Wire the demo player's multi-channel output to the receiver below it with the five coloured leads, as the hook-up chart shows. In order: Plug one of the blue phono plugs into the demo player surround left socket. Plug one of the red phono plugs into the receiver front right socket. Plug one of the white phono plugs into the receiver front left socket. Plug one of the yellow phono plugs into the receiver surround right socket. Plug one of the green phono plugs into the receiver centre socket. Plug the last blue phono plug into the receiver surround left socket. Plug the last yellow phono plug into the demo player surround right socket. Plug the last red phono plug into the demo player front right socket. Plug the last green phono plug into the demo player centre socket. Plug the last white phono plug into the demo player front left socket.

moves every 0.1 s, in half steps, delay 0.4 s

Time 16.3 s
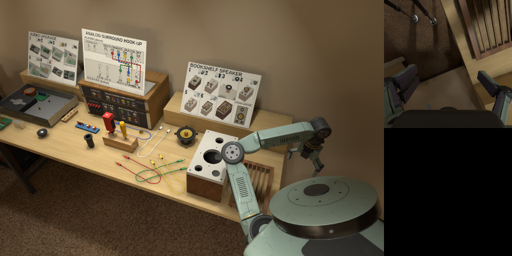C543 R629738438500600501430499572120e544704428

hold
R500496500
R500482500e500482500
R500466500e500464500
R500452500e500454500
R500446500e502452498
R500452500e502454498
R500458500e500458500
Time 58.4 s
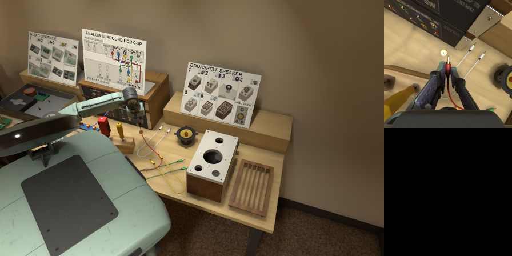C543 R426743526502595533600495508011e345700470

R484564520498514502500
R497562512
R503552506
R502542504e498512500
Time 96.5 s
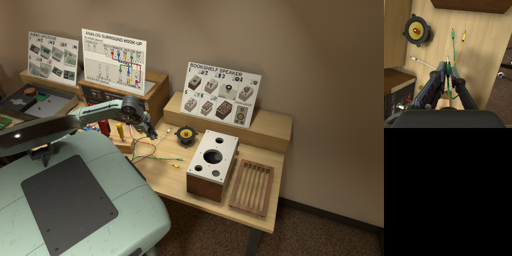C543 R450733487528594519493522403011e349709474

R433492602511424511500e513456491
R424498599512432519500e524460495
R415504590513442527500e528466497
R409510585514450533500e528474499
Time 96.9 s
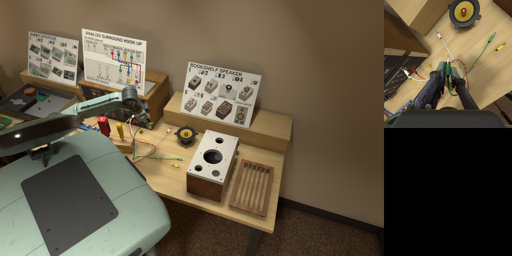C543 R441729508514593534548523416011e347702471

R408516575513462529500e512488499
R411522566512472519500e492498497
R412528556509482509500
R419536547504490502500
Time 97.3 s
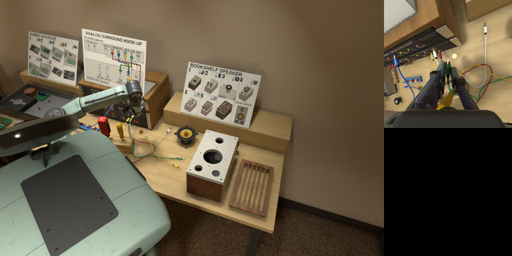C543 R424729528482589541577538449011e351694470

R434548538502496500500
R447558528502498500500
R460558521e469526495
R470556515e477522496
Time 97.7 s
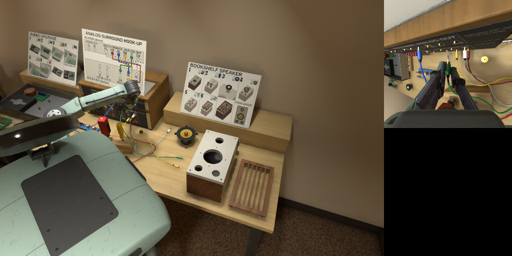C543 R405734541465584542580550467011e350693469

R477548513
R483538510
R489518505
hold
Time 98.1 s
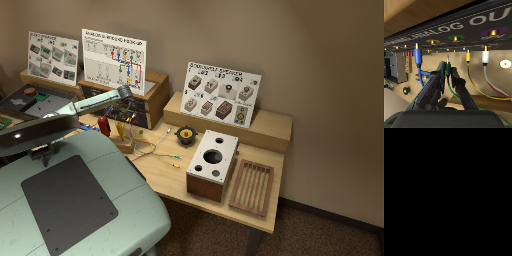C543 R394745546464583542581550469011e343699468

R500500500
hold
hold
hold
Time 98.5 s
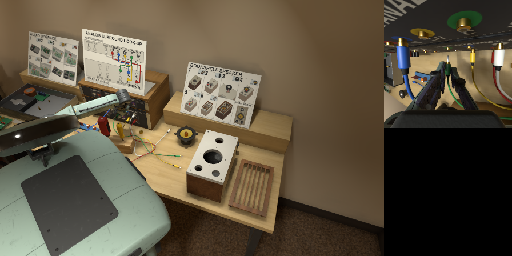C543 R391752548464583542581550469011e340703468

hold
R503500506
R506502513
R506502513
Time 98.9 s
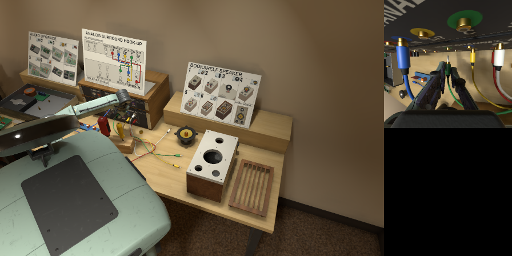C543 R391752548464583542581550469011e340703468

R505500511
R505498511
R506500513
R506500515
R506500517
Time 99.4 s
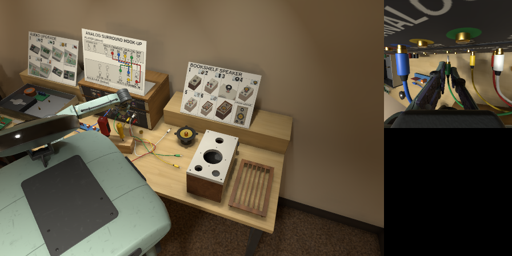C543 R392752550464583542581550469011e342704469

R506502517
R508500517
R506500517
hold
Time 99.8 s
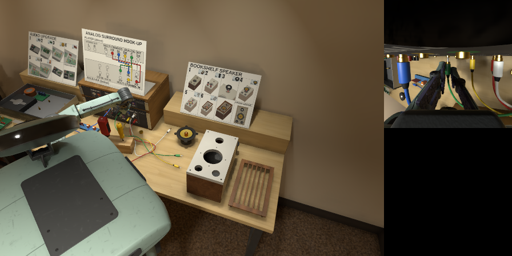C543 R393752552464584542581550469011e344704470

hold
R502502502
R500502498
hold
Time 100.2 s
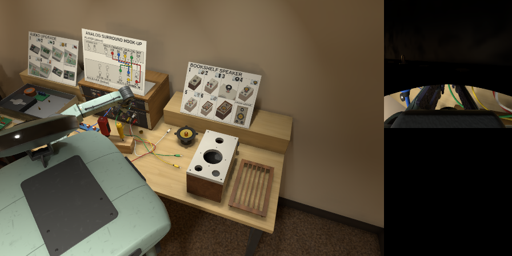C543 R393752554464584541581550469011e346705471

R500500498
hold
hold
R502500500498500500511
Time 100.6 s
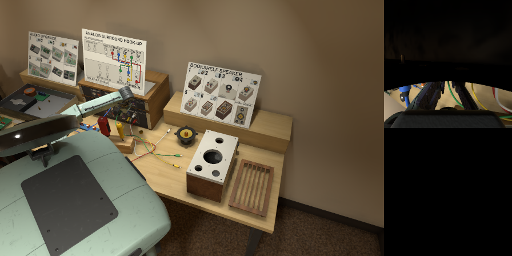C543 R393752554464583542581550469011e345705471

hold
hold
hold
hold
hold
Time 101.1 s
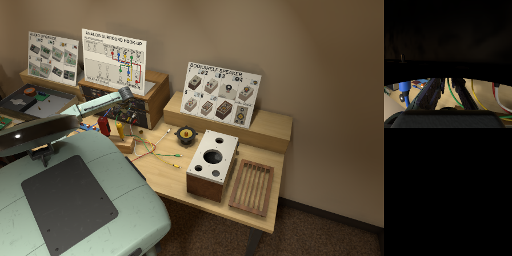C543 R393752554464583542581550469011e345705471

hold
R507480491e502482496
R518458482502500498500e506472495
R529430471502498496500e509464493
R534416462503492490500e509460491
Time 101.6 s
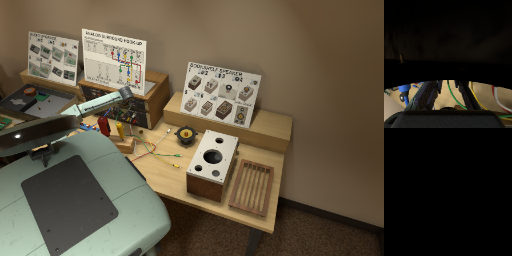C543 R394752554464584542581550469022e346705471

R531406456505476471500e494466487
R521402451509458453504e478474482
R495420458506442449500e470486481
R472436467503430451500e472490483
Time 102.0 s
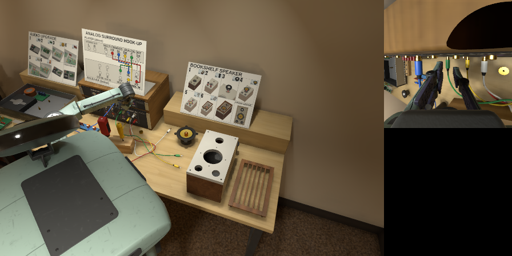C543 R398742550466584542582549470022e346700470

R447456480500422462500e474492485
R430472490499420472500e481492488
R423482494498418480500e485492490
R417488497496418486500e489492489
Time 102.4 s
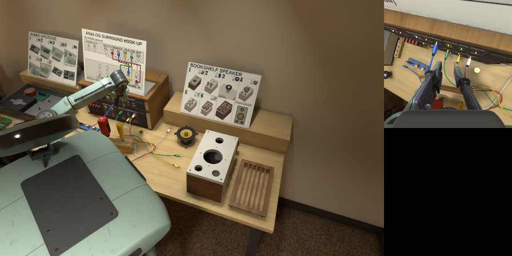C543 R400723540480590539598521502026e343694467

R423488496499424492500e493492493
R429490498499430494500e495492492
R443492498500444498500
R460496498500462500500
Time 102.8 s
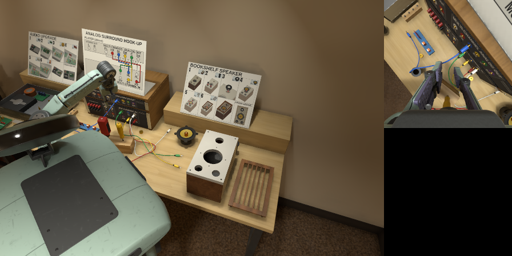C543 R386717538479594526582503557026e338693464

R482496500502480500500
hold
R500500500
hold
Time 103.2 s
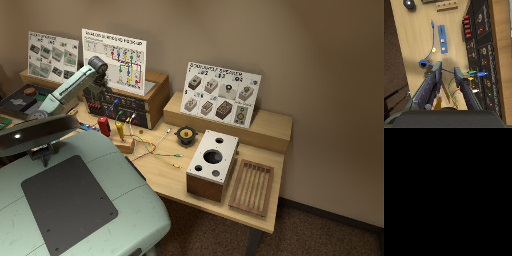C543 R372715537473595514548500588026e337691462

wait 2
R478502504502500502500
R451506509506500501500
R419512515510500501500
R399518519512500501500e438516463
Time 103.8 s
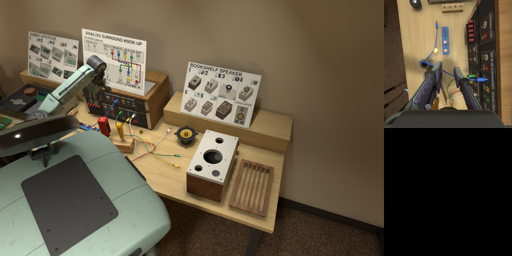C543 R371715537473595514543500590026e337691462

R392528520512500501500e438520463
R392540520510498499500e440528462
R399554519e451536471
R407566516502498498500e457540475
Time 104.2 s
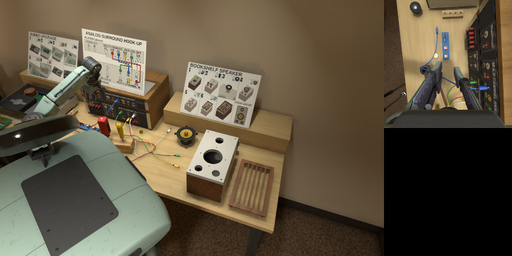C543 R361716539472594518543496590026e331692459

R419578515500498498500e466544484
R429586512496498498500e475546491
R441592509492498497500e484546498
R453594507490498497500e490544501
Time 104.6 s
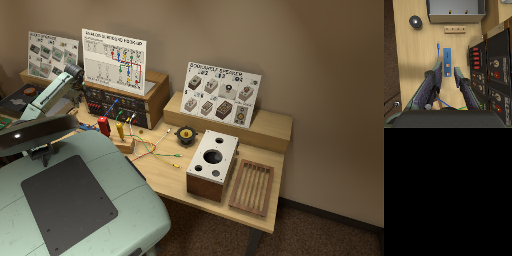C543 R339724543472593523543490590026e319698452

R456594507488498497500e499544510
R460592506488498497500e501546508
R470572505492498497500e503532510
R478552502494498499500
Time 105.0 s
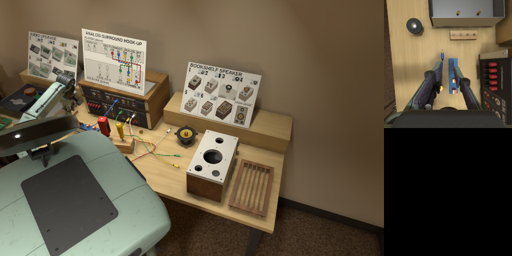C543 R323742545474594520541492591026e314707449

R488526501
R496508500
hold
hold
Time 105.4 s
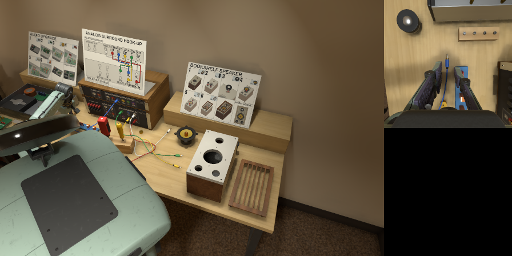C543 R315761546476596511539499592026e314716451

R500518498
R498536496
R498546496
R498542498
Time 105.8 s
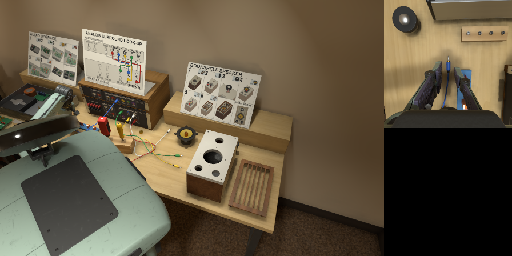C543 R314764546476597510539500592026e314718452

R500534500500500498500
R500526500
R500516500
hold
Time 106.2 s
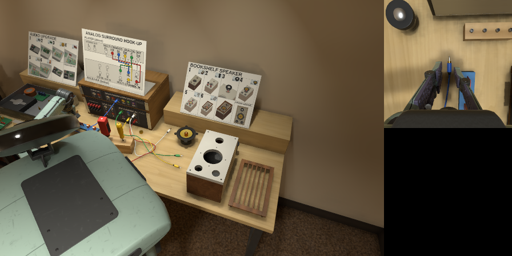C543 R313770546476596510539500592026e313721451

hold
R500504500500500500474
hold
hold
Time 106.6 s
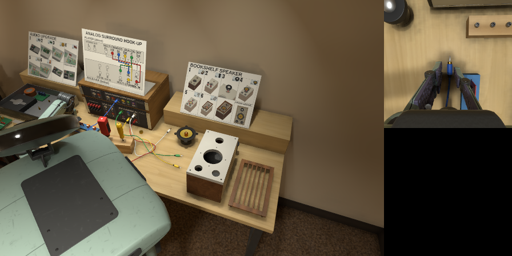C543 R313775546476597510539500592026e313724451

hold
hold
hold
hold
hold
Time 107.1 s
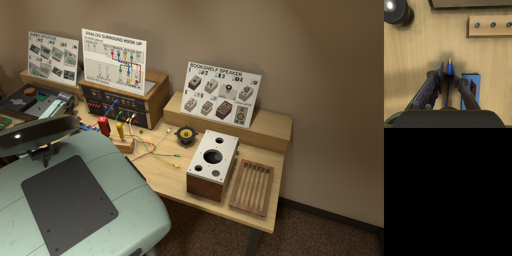C543 R313775546476597510539500592016e313724451

hold
hold
R490498503
R478494504
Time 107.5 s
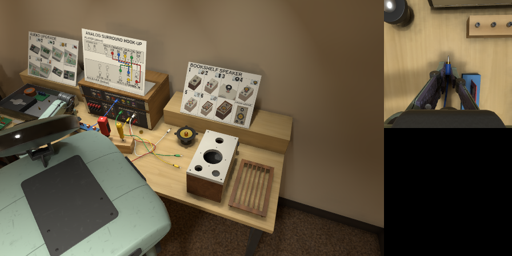C543 R313776546476597510539500592011e313724451

R468488504
R468486502e498486498
R466484502
R466484502
R464484500
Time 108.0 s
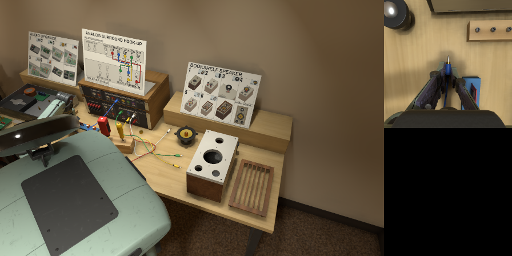C543 R310775546477597510539500592011e313724451

R464484498
R462484498
R468486500
R480492500
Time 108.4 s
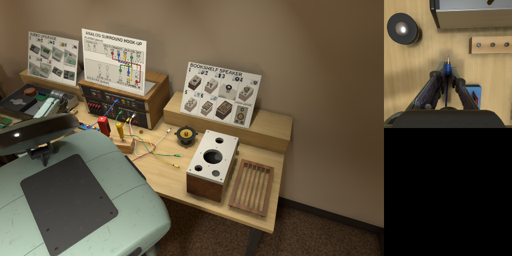C543 R303772546477597510539500592011e312722450

hold
R500500500
hold
hold
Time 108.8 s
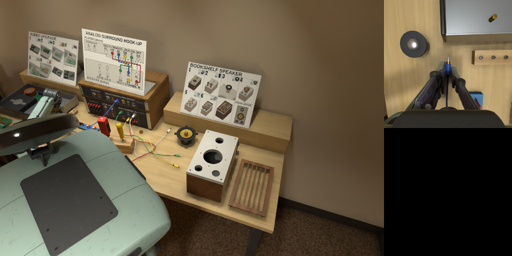C543 R296769546477597510539500592011e312720450

hold
hold
hold
hold
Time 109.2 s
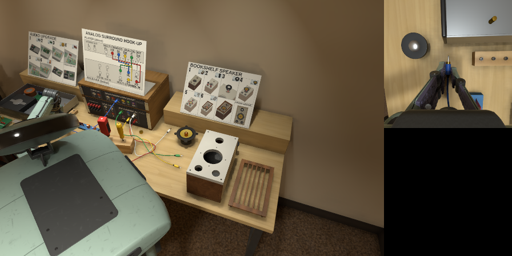C543 R296769546476597510539500592011e312720450

hold
hold
hold
hold
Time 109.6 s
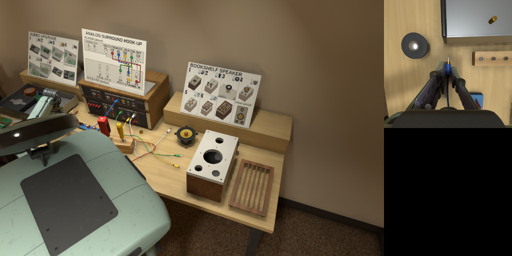C543 R296769546476597510539500592011e312720450

hold
hold
R494476501
R488450499
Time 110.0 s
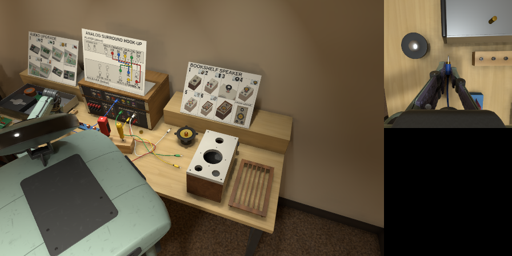C543 R296769546476597510539500592011e312720450

R482424500502500502500e509454505
R476410503504500502500
R469400507510502503500
R463392514519504506500
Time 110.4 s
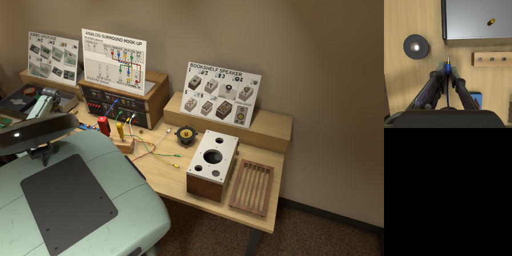C543 R295766546476597510539500592011e312719450

R468384516523506510500
R478380519525508509500e496448478
R494370519525512511500e500444478
R510366519523518511500e506444481
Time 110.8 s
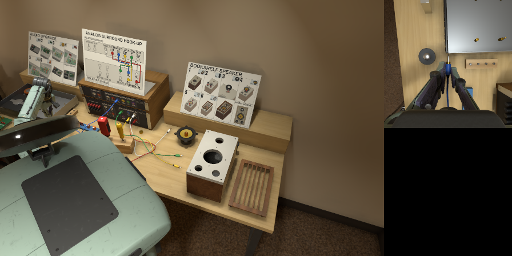C543 R289746547475596516540495592011e314710450

R526364517521522512500e510450483
R534364516521524512500e512450485
R546370513523526511500e508454483
R556374512523528510500e509468487
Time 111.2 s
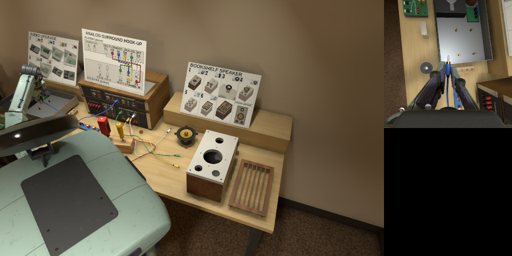C543 R286720551470589534547483586011e314699446

R567378509525532505500e505480491
R579382507527534503500
R587388504528536503500
R597396501530538501500
